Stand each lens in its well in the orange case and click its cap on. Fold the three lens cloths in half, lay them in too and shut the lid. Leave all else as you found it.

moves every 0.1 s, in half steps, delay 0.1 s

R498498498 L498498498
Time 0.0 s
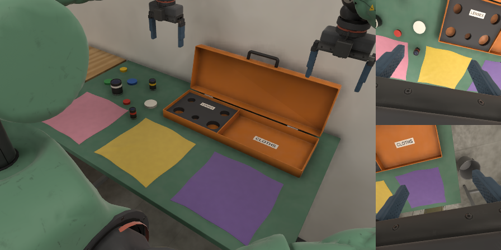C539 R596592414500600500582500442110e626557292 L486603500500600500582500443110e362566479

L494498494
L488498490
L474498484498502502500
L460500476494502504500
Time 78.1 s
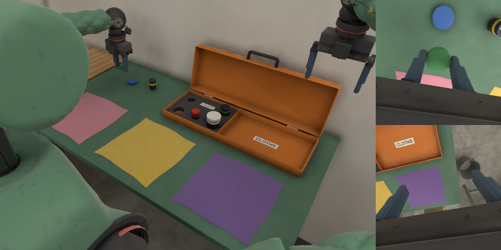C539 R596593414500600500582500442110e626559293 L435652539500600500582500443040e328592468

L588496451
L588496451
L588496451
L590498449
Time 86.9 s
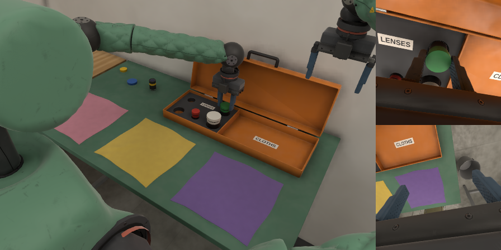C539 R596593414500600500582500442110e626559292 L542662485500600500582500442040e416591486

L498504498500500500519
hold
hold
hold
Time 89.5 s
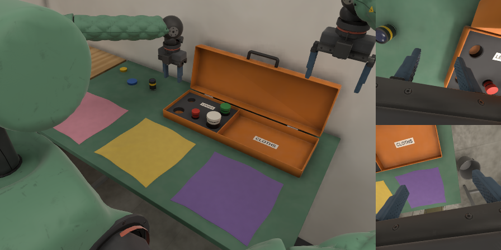C539 R596593414500600500582500442110e626559292 L488653522501600500582499443059e366589483

L420498553e468504492
L422506552
L438530542
L458554528
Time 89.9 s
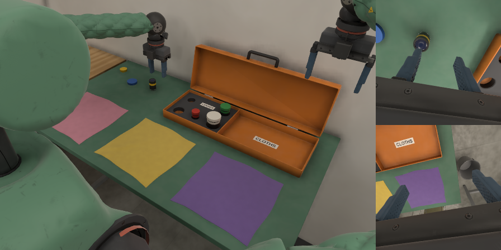C539 R596593414500600500582500442110e626559292 L471654534501600499582499443056e355590480

L476564514
L492556504
L500538496e518514506
L502524496
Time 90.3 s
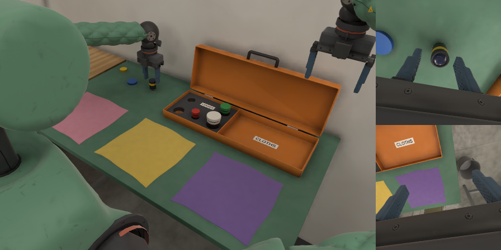C539 R596593414500600500582500442110e626559292 L465665538501600499582499443056e353595480

hold
hold
L500496498
hold
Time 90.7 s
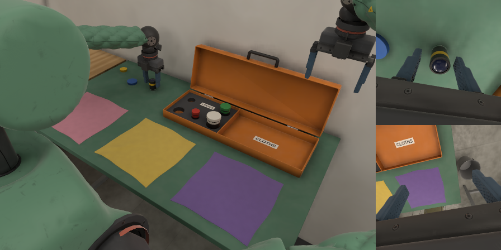C539 R596593414500600500582500442110e626559292 L465669538501600500582499443056e353595480

hold
hold
L502496496
hold
L502496496
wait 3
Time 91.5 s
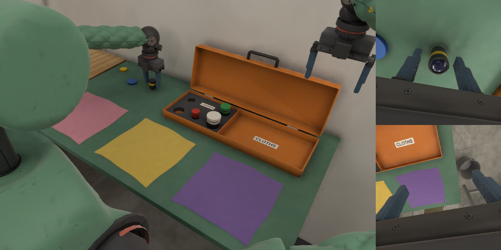C539 R596593414500600500582500442110e626559292 L466669537501600500582499443056e353595480

L500492498500500502495
L500490498
hold
L500494498500500500495
hold
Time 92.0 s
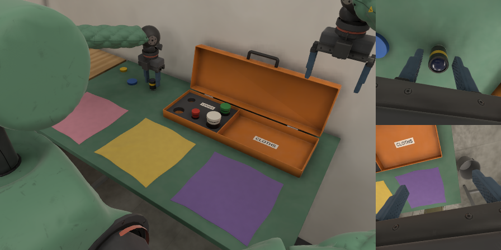C539 R596593414500600500582500442110e626559292 L466668537500600500582500443051e354595480

L500496498502500500495
hold
L500496496500500500495
hold
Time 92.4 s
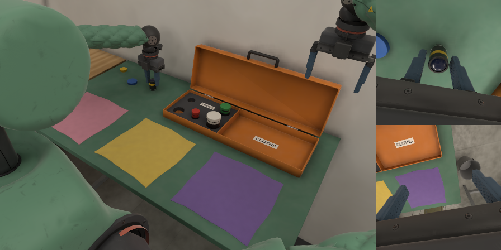C539 R596593414500600500582500442110e626559292 L466668537500600500582500443041e354595480

L500496498500500500495
L500498498
L500498498500500500495
hold
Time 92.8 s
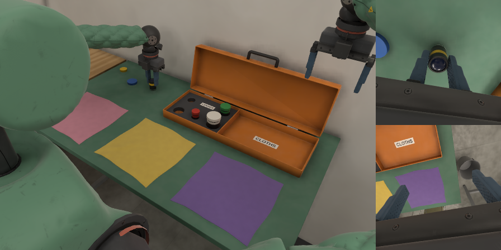C539 R596593414500600500582500442110e626559292 L466668537500600500582500443031e354595480

L500496498500500500495
L500490498
L500480498
L500462498
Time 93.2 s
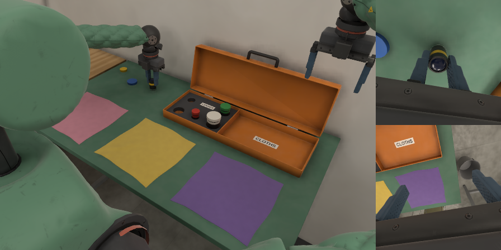C539 R596593414500600500582500442110e626559292 L466667537500600500582500443030e354595480

L502446496
L518434484
L540432470e534478510
L564452456e554482516
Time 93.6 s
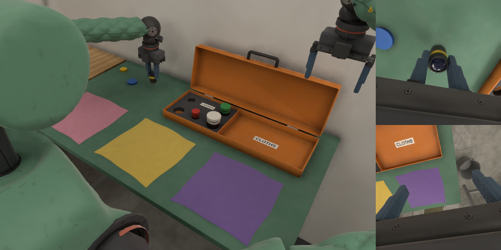C539 R596593414500600500582500442110e626559292 L468657536500600500582500443030e353593480

L578478446e564490518
L584496439e568500518
L586496437e572502518
L584494439e578502518
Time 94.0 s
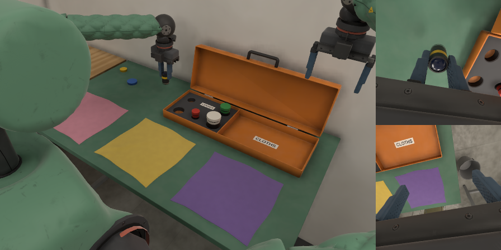C539 R596593414500600500582500442110e626559293 L484653525500600500582500443030e363589482

L584496439e580500515
L584500437e580504513
L582502439e580508511
L566514452e572514510
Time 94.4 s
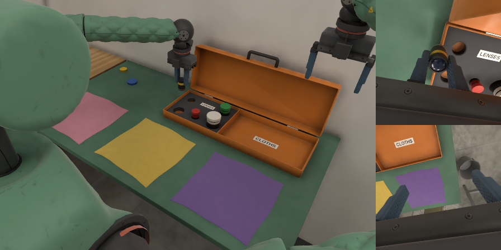C539 R596593414500600500582500442110e626559292 L501653513500600500582500443030e376588485

L544530468e552516506
L518532484e532520504
L506522494
L500508498
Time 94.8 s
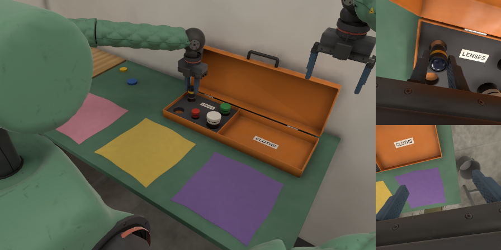C539 R596593414500600500582500442110e626559292 L509659508500600500582500443030e385590486

hold
hold
hold
L498498500
hold
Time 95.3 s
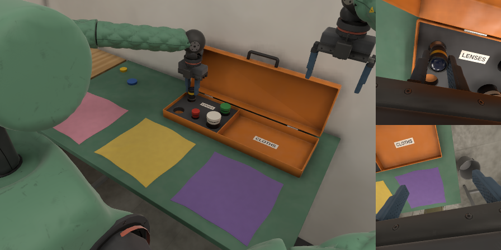C539 R596593414500600500582500442110e626559292 L510660507500600500582500443030e385591486

L496498500
L494498500
L496498500
hold
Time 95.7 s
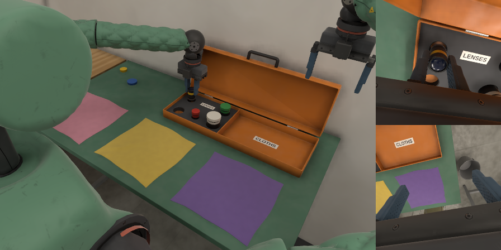C539 R596593414500600500582500442110e626559292 L509661508500600500582500443030e385591486

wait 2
L498500500
L498504500502502500500
L498506498
L498506498
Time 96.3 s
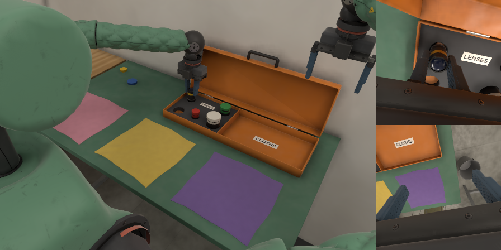C539 R596593414500600500582500442110e626559292 L509662508500600500581500442030e385592486

L498506498
L498508500
L498508500
L498508500
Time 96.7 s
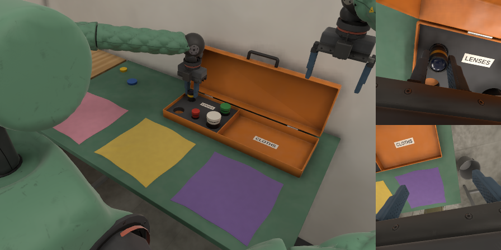C539 R596593414500600500582500442110e626559292 L509664508500600500581501442030e385593486

L500506498
L500508498
L498506498
L498506498
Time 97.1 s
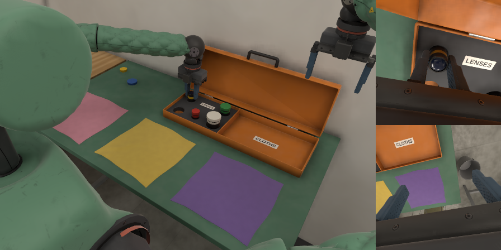C539 R596593414500600500582500442110e626559292 L509666508500600501581501442030e385594486

L498502498
L498502498
hold
hold
L498500500500500500519
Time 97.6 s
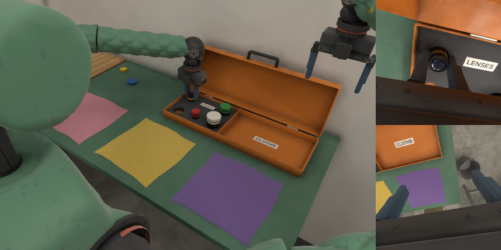C539 R596593414500600500582500442110e626559292 L509667508500600501581501442030e385594486

hold
hold
hold
hold
hold
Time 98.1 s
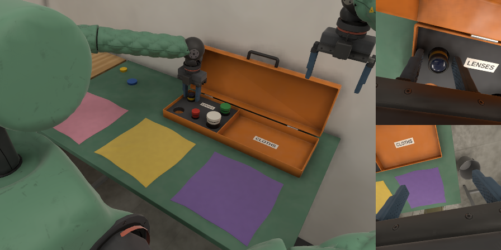C539 R596593414500600500582500442110e626559292 L509668508500600500581500442049e385595486

hold
hold
L500496498
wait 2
L498496498
hold
L498496498
L498492498
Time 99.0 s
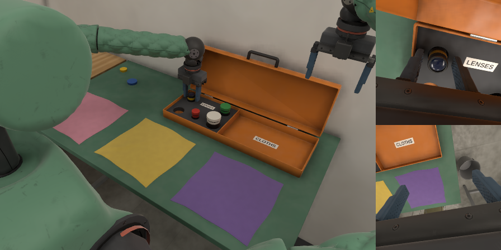C539 R596593414500600500582500442110e626559292 L509667508500600501581501442049e385594486

L498484498
L498468498
L498452500500498500500e508484500
L486440510e502478500
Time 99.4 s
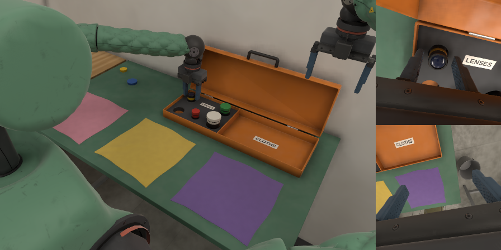C539 R596593414500600500582500442110e626559292 L509665508500600501581501442049e385594486

Re500504514 L468436526e486478498
L446452544498500498500e470488496
L430480556e458502494
L424492564
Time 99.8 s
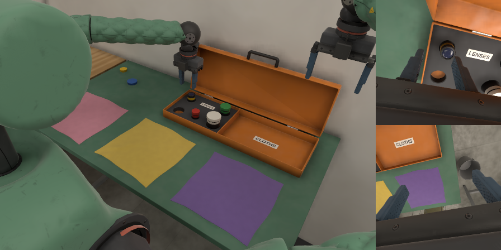C539 R596593414500600500582500442110e626559292 L503654512500600500582500443049e379589486

L420500567
L422500566
L422498564500500502503e470506494
L426498562e474506494
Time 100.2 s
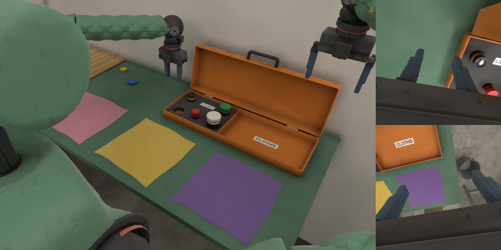C539 R596593414500600500582500442110e626558292 L488653526501600499582499443049e368590484

L426496564502500500500e474508494
L424500562e476506494
L424498564
L424498562
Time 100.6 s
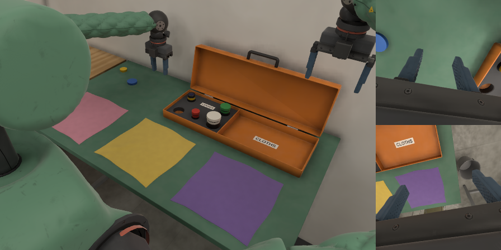C539 R596593414500600500582500442110e626559292 L473654539500600500582499443052e359590481

L426496562
L424498564e492504498
L426498562
L426496562
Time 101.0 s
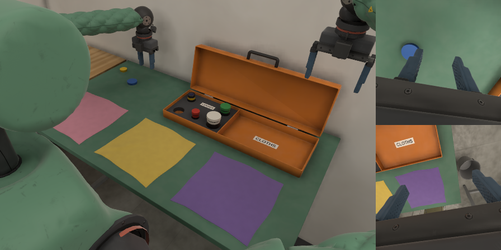C539 R596593414500600500582500442110e626559292 L457654553500600500582499443052e353591479

L424498564
L424498564
L426498562e510506504
L426502560e514502506
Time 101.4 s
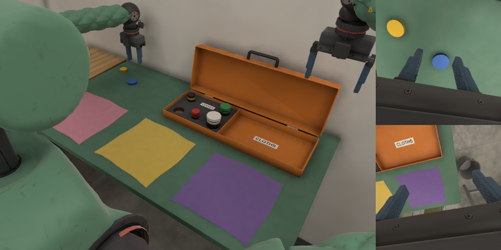C539 R596593414500600500582500442110e626559292 L441654566501600500582499443052e349592478

L428510560e520504508
L442534546
L460562532
L478576516
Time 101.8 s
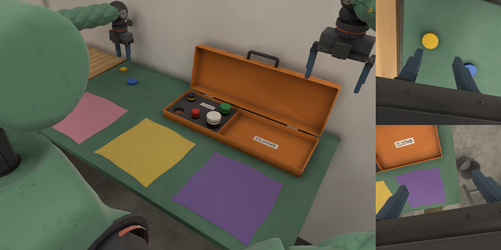C539 R596593414500600500582500442110e626559292 L427658578501600500582499443052e349593478

L492568504
L500548498
L502528496
L502512496
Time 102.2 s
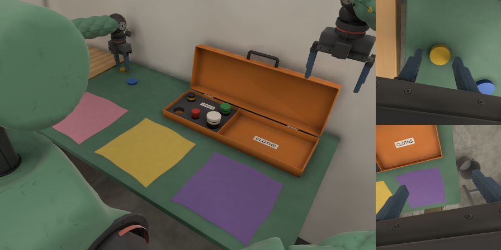C539 R596593414500600500582500442110e626559292 L424672581500600500582500443052e350599479

hold
L500496498
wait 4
L502494496
hold
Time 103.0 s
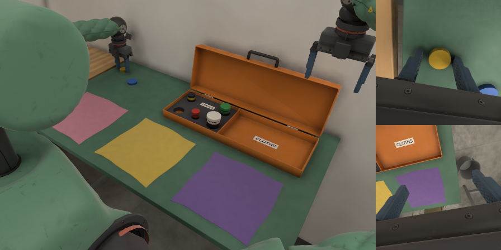C539 R596593414500600500582500442110e626559292 L424674581500600500582500443052e350600479

hold
L502496498500500500494
hold
L504498496
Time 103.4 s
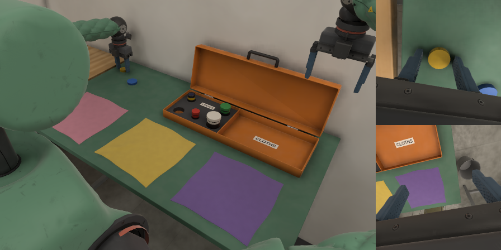C539 R596593414500600500582500442110e626559292 L425674581500600500582500443051e350600479

L502498496500500500460
L502498498500500500460
L500496498500500500490
L500496498502500502490
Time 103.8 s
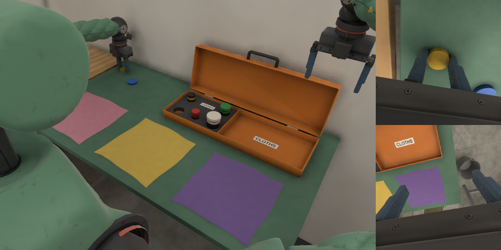C539 R596593414500600500582500442110e626559292 L425675581500600500582500443035e351600479

L500496496502500500490
L500496496500500500500
hold
hold
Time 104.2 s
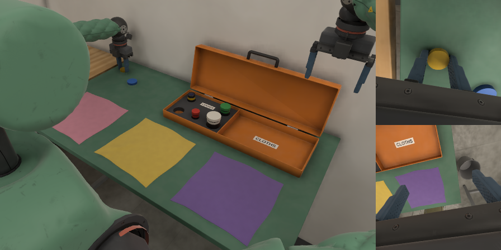C539 R596593414500600500582500442110e626559292 L425675581500600500582500443035e350600479

hold
L500496498
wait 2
L500488498
L500478498e520494508
L500460498e518484506
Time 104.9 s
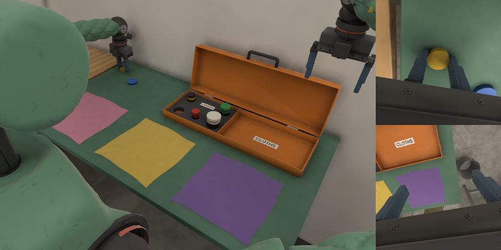C539 R596593414500600500582500442110e626559292 L425674581500600500582500443035e351600479

L502442496
L504422492
L512414486
L530424470
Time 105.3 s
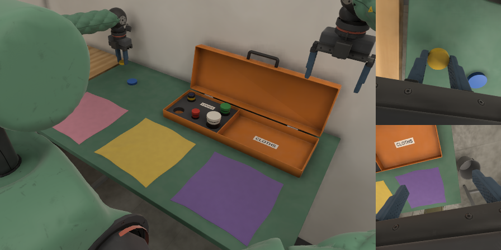C539 R596593414500600500582500442110e626559292 L426662580500600500582500443035e350595478

L552446454
L566472442e522490508
L572488438e524494508
L572496436e528496510
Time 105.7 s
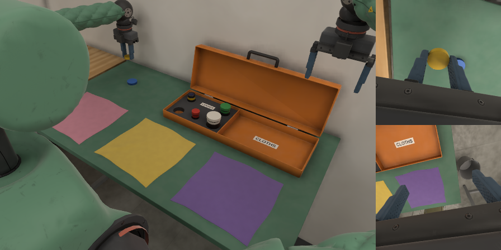C539 R596593414500600500582500442110e626559292 L436653571500600500582500443035e349591478

L570498436
L570496436
L572494434
L574496432
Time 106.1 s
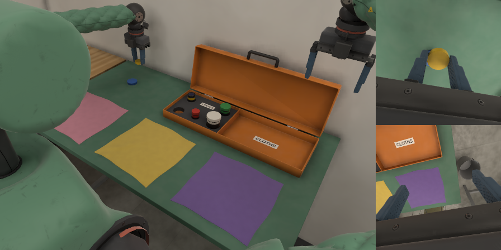C539 R596593414500600500582500442110e626559293 L451653559500600500582500443035e351591479

L574496434e538500512
L574496434e544496514
L572496436e546498514
L570498436e548502514
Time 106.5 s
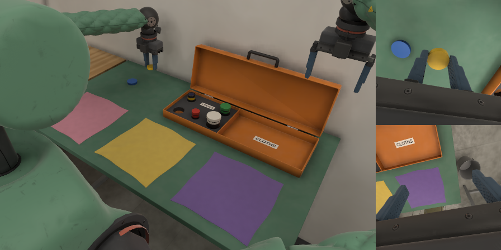C539 R596593414500600500582500442110e626558292 L466653545500600500582500443035e356590480

L572496436
L572496434
L574496434
L570496436e560500514
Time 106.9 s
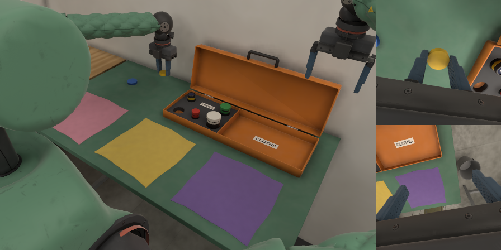C539 R596593414500600500582500442110e626559292 L481653533500600500582500443035e363590482

L572496434e564500514
L572496436e562502512
L572498436e568504512
L570500436e566502510
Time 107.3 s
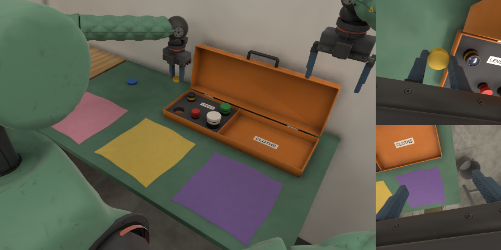C539 R596593414500600500582500442110e626558292 L496653520500600500582500443035e372589485

L568500438e570506510
L552514452e560514508
L534528468e546520506
L514530486e528520502
